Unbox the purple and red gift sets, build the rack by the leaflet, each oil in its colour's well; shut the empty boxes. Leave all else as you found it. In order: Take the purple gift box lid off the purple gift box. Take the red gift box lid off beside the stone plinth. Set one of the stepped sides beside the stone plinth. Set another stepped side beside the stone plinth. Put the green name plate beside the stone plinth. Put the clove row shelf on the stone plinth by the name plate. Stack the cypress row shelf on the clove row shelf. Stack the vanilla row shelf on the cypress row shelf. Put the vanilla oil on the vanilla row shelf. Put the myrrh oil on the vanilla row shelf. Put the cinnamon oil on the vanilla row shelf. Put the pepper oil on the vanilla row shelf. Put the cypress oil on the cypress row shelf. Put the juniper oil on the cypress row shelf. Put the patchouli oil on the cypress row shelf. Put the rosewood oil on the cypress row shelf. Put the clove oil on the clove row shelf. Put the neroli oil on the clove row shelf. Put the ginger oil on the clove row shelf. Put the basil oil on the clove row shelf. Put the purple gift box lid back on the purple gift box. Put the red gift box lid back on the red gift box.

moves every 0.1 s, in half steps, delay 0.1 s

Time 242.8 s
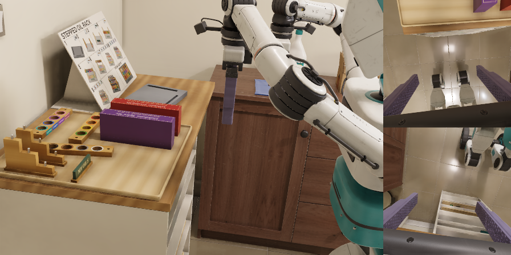C524 R569622597500600500490500400128e631571637 L528611524500600500509500600128e553573460

hold
R500496500 L500496500
R500488500e500488500 L500488500e500488500
R500476500e500474500 L500476500e500474500
R500464500e500464500 L500464500e500464500
R500456500e500458500 L500454500e502458501
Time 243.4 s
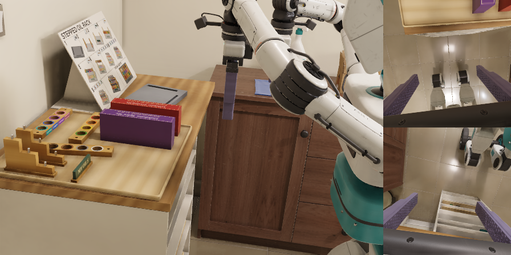C524 R569618597500600500490500400128e631568637 L528607524500600500509500600128e553570460

R500450500e500454497 L500450500e502454504
R500452500e500456497 L500452500e503456502
R500460500e500460500 L500460500e500460500
R500460500e500460500 L500460500e500460500
R500460500e500460500 L500462500e498462499
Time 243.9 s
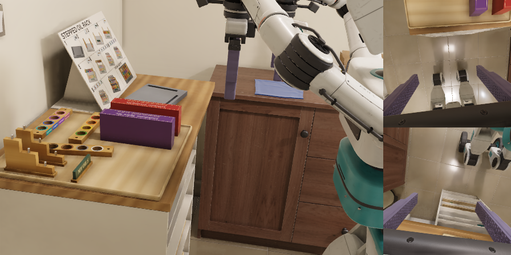C524 R570605597500600500491500400128e631557637 L528594524500600500509500600128e554558460

R500460500e500460500 L500462500e500460500
R500460500e500460500 L500460500e500460500
R500460500e500460500 L500458500e500460500
R500460500e500460500 L500460500e500460500
R500462500e500460500 L500462500e498460499
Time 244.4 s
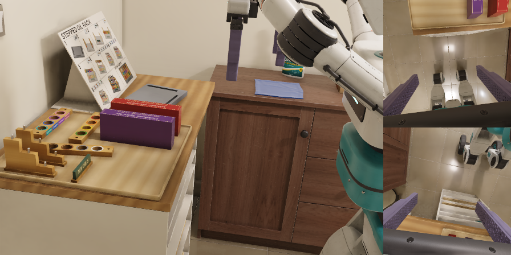C524 R570594597500600500490500400128e631545637 L528583524500600500509500600128e554547460

R500462500e499460502 L500462500e498460499
R500458500e500458500 L500458500e500458500
R500458500e500458500 L500458500e500458500
R500462500e499460502 L500464500e498460499
R500472500e499466504 L500472500e497464495
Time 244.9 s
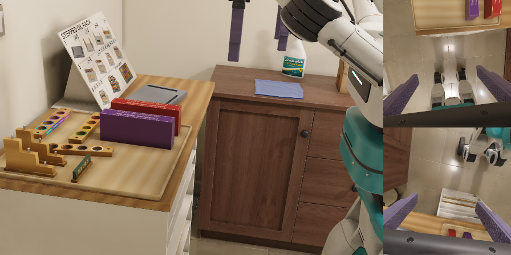C524 R570582597500600500490500400128e631534637 L528572524500600500509500600128e554535460

R500484500e500478503 L498484499e498478496
hold
hold
hold
hold
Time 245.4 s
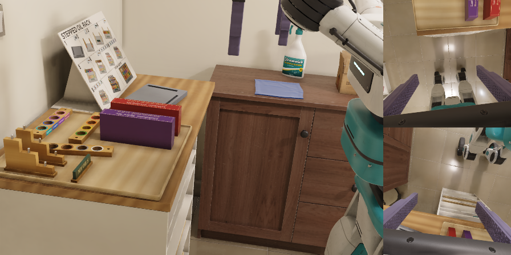C524 R570580597500600500490500400128e631529637 L528569524500600500509500600128e553530460

L502498501
R500500500500500500460 L502498494
R500500500500500500460 L504500478e503490470
R500500500500500500460 L507500452e509478446
R500500500500500500460 L512498426e519468418
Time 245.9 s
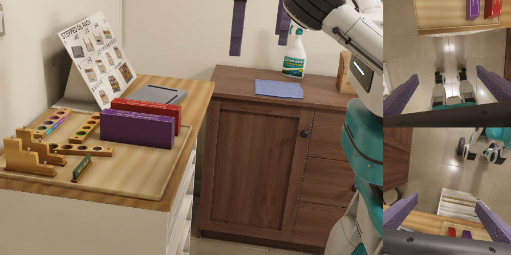C524 R570580597500600500491500400116e631529637 L529569521500600500509500600128e554529457

R500498500500500500460 L514498407e526470401
R501498498500500500476 L517498397e526484396
L520500394e532490398
R498500499 L520500394e538496403
L518498392e536508409
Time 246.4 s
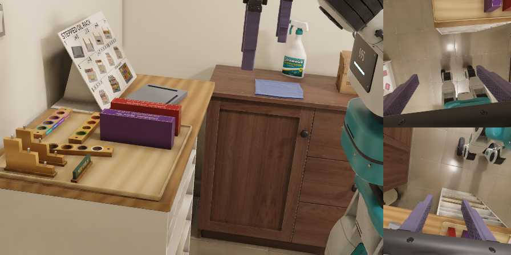C524 R570579597500600500491500400064e631529637 L533569494499600501509500600128e561523430

L517498394e533518412
L516498396e546512419
L516498398e550512427
L515498413e540518440
L511500437e529514459
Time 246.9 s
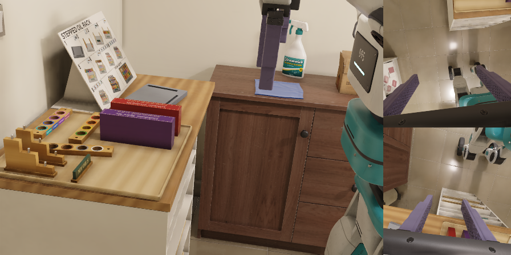C524 R570579596500600500491500400064e631529637 L539569466499600501509499600128e573527406

L507500462e520504478
L502498484e511498493
L500500497
hold
hold
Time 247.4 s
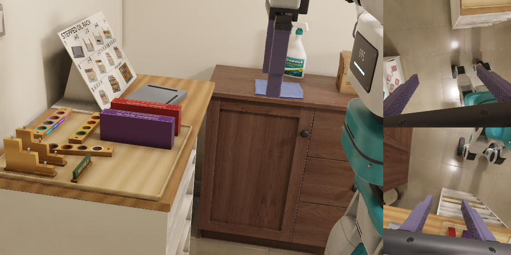C524 R569579597500600500490500400064e631529637 L540569459500600500509500600128e578529400

B503500498
B513500491
B528500481
B542499473
R495502503 B551498468
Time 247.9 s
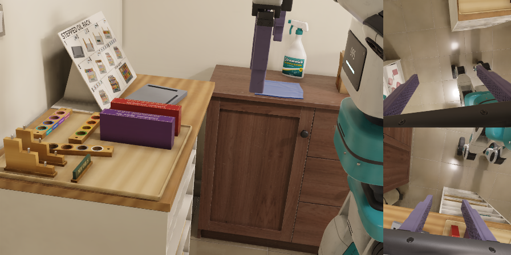C524 R565579600499600500487500401064e628529638 L530569464499600500513500599128e569529402

B551498467
B544499471
L503498500 B532500479
B516500489
R502498497 B505500502
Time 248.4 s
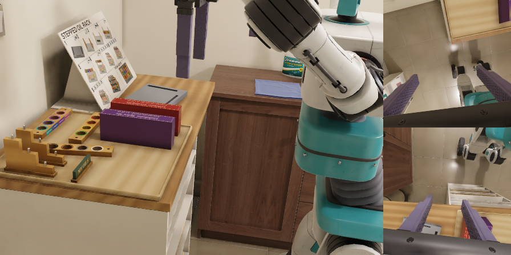C524 R551580611500600500476500403064e618529642 L502569479500600500523500597128e533529415

B504500516
R501500498 B510500531
L496502499 B516500543
R493502499 L497502498 B521501554
B525501562
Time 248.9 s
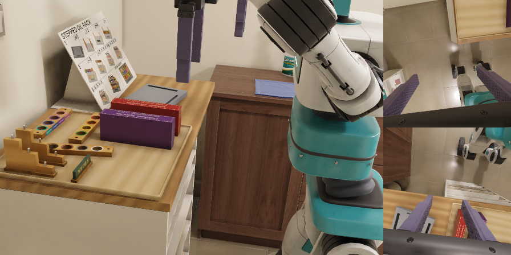C524 R536580606500600500487500401064e603529643 L502569469500600500513500599128e536529410

B527502569
B528502572
B528502572
B527502569
B525501563
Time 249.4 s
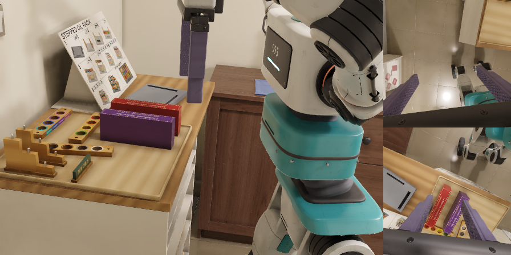C524 R500579585500600500513500401064e555529639 L503569444500600500486500599128e552529397

B521501555
B517501545
B512501532
L500500500 B507500518
R502500504
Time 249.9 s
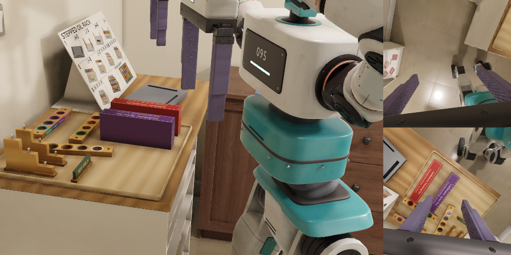C524 R480579566500600500530500405064e521529628 L507569428500600500469500595128e565529390

L499498504
hold
hold
hold
hold
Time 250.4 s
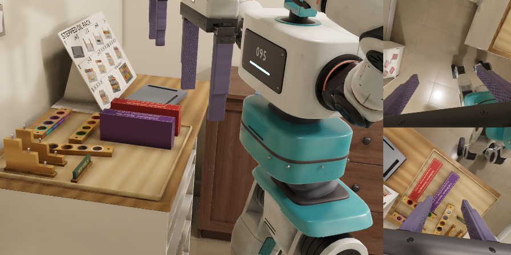C524 R480579567500600500531500405064e520529628 L507569428500600500469500595128e565529390

R499502504500502500500
R497504510500506500500
R496506518499510502500e510510510
R497510523499514502500e516514515
R495516529497516500500e516520518
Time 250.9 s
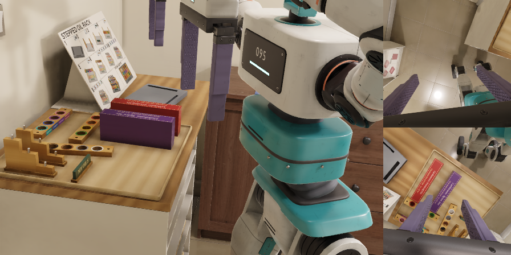C524 R479581569499600499525499403064e521531629 L507569428500600500469500595128e565529390

R494520533497518500500e517526521
R494526536497522500500e517532524
R494532536497524500500e514540524
R497536533496524499500e513544523
R498542529495524496500e511546521
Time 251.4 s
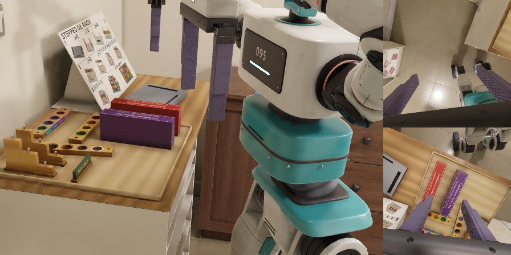C524 R477588579499600496506496400064e525539636 L507569428500600500469500595128e565529390

R497546523495522496500e505552519
R499550514495520496500e500554516
R499552507497518495500e493556512
R498554499498514496500e487554507
R499554489498512496500e480552502
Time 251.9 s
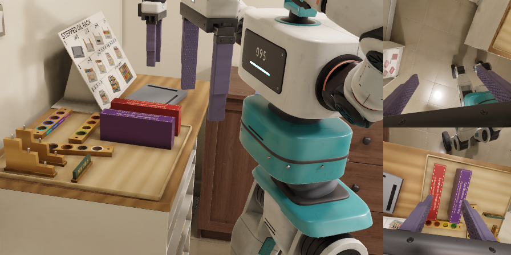C524 R477601583502600490486491401064e526555641 L507569429500600500469500595128e565529390

R498550480499510494500e473548499
R496546476e464546494
R495542471503502500500e463544489
R495536468504502501500e461538488
R495532468506500499500e461526485 Le503496500
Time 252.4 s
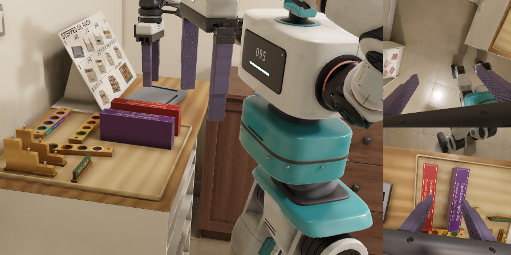C524 R476614576504600491480492402064e518568640 L507569429500600500469500595128e565529390

R495526471504498501500e464516484
R493522469506498502500e462516483
R495520473508498503500e465508486
R496514479506496505500e472504483
R495508483505496504500e477502487
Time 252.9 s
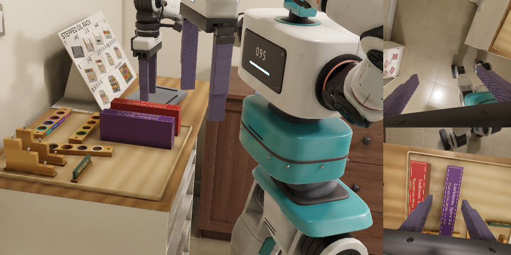C524 R474621569502600497481497402064e508573635 L507569428500600500469500595128e565528390

R497508488503498502500e483498489
R496506492503500502500e489498494
R498504496
R500500497
hold
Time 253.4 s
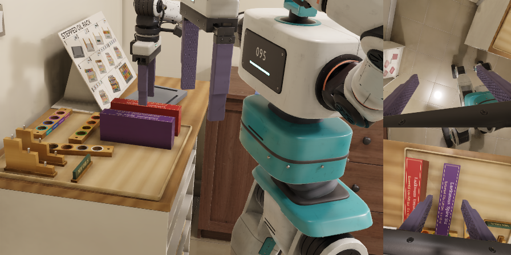C524 R474622566500600500482500402064e504573633 L507569428500600500469500595128e565528390

R500500500
hold
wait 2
R490514503
R479532504502498501500
R472554503
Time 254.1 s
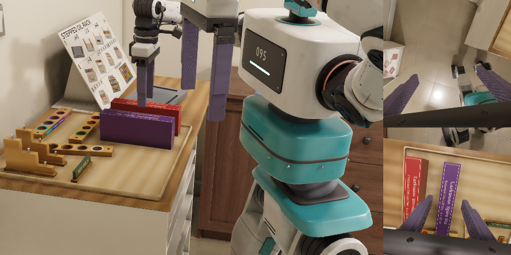C524 R472624566500600500483500402064e504573633 L507569428500600500469500595128e565528390

R469574504
R480578502
R494572501
R500554500
R500534500
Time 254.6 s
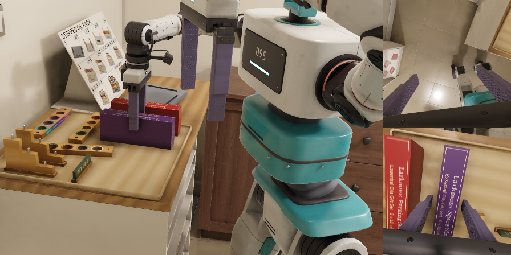C524 R467643567500600501483501401064e504578632 L507569428500600500469500595128e565528390

R500516500
hold
R500500500
R500500500500500500464
hold
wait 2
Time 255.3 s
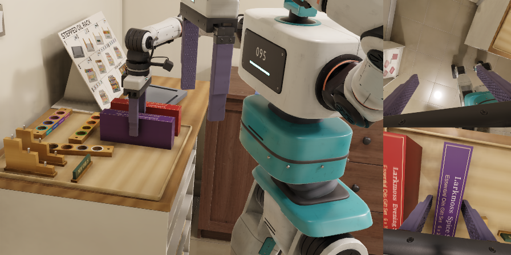C524 R467646567500600500483500401064e504578632 L507569428500600500469500595128e565528390

hold
hold
hold
hold
R500482500
R500458500
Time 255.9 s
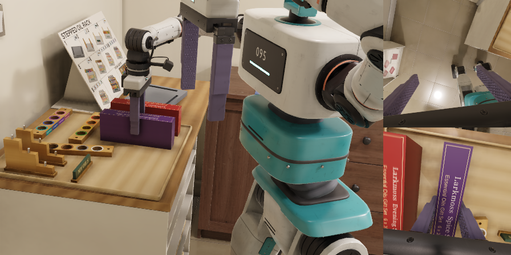C524 R467646567500600500483500401041e504578632 L507569428500600500469500595128e565528390

R500432500
R502414494500498500500
R512416471500488500500
R523432444501476498500e449496465
R529466421501464498500e432506444
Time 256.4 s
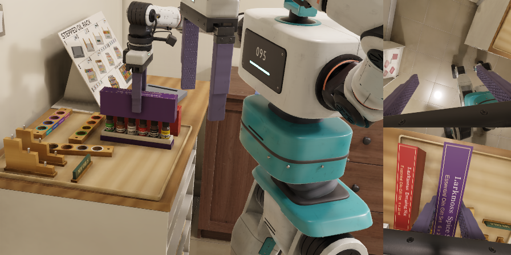C524 R469626563499600500490500401041e501576631 L507569429500600500469500595128e565528390

R528500405501454498500e428516436
R520530404498448499500
R510550409498444499500
R495562419498442499500
R479564430497442500500
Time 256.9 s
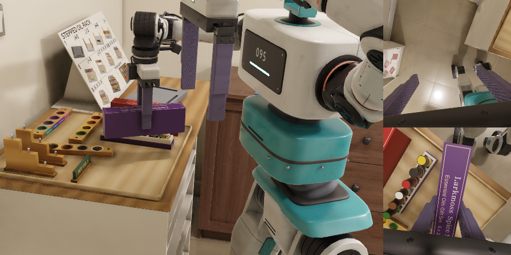C524 R474631538500600501536501407041e483581612 L507569428500600500469500595128e565528390

R471562449499448502500
R469560468499460502500
R477550484499476502500
R489538494499490502500
R496520499
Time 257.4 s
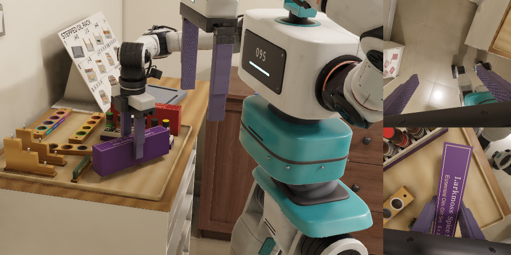C524 R468647528500600501568500426041e478589601 L507569428500600500469500595128e565529390

hold
hold
hold
R500502500
R500506500
R500508500
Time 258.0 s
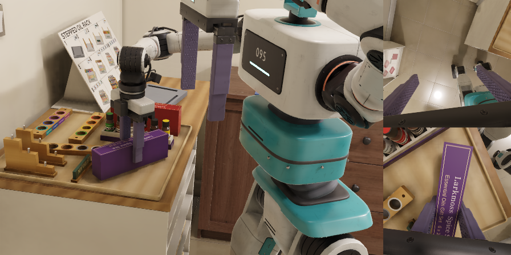C524 R468649528500600500568500427041e479590602 L507569428500600500469500595128e565529390

R500508500
R500508500
R500508500
R500508500
hold
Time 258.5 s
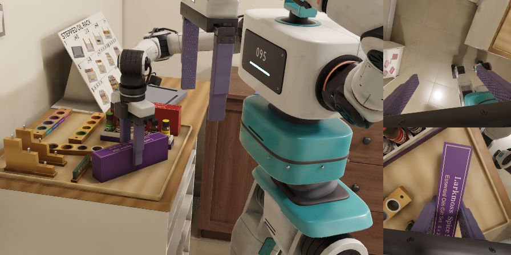C524 R468650528499600500568500427041e479591602 L507569428500600500469500595128e565529390

R500500500500500500500
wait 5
R502500501500500500515
hold
hold
hold
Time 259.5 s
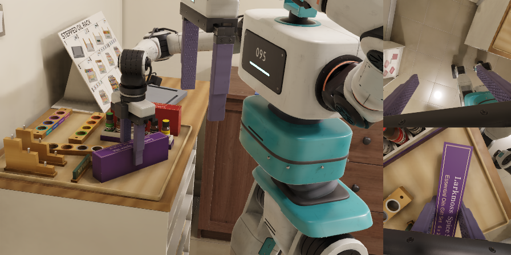C524 R468650528499600500568500427041e479591602 L507569428500600500469500595128e565529390

hold
hold
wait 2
R500482500
R499462502501500498508
R501438511501504498500
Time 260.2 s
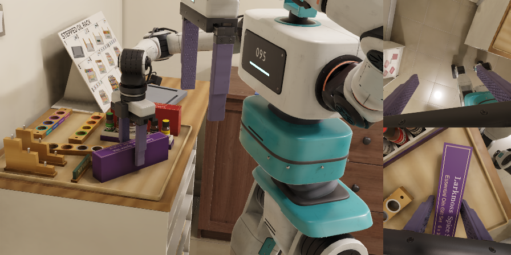C524 R468649528499600500568500427056e479590602 L507569428500600500469500595128e565529390

R506426525500510500500
R510438556500524500500
R515462585498536499500
R518474600498542499500
R519476602501544498500
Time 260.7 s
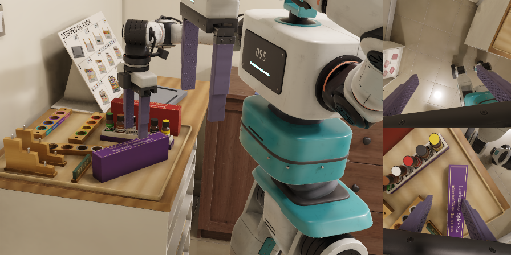C524 R470633540499600499554500416064e484583612 L507569428500600500469500595128e565529390

R519478602502544497500
R518478600501544498500
R518476600501544498500
R518476600501542498500
R518478598501540498500
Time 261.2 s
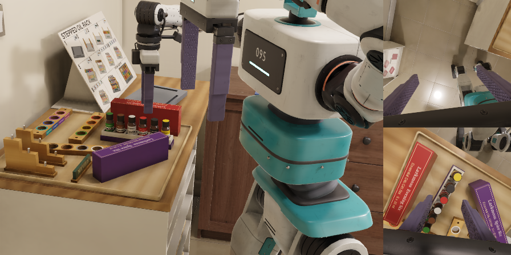C524 R475627568500600499515499401064e507573635 L507569429500600500469500595128e565529390

R515480588501538498500
R512486565501528498500
R508492542500518500500
R504496521
R501498506501502498500
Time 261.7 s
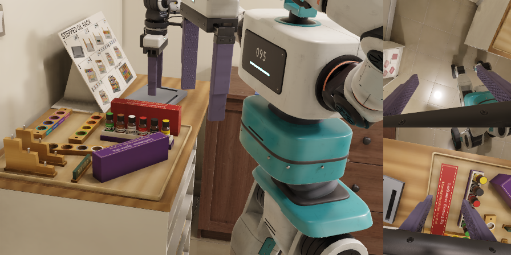C524 R478622588500600499485499401064e529565643 L507569428500600500469500595128e565529390

hold
hold
R489514504502502501500
R478532506
R469556507
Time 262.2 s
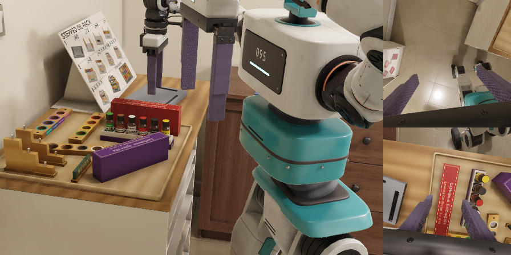C524 R477623589500600500483500401064e529565643 L507569428500600500469500595128e565529390

R467574507502500501500
R479578504
R493572502
R500554500
R501534498
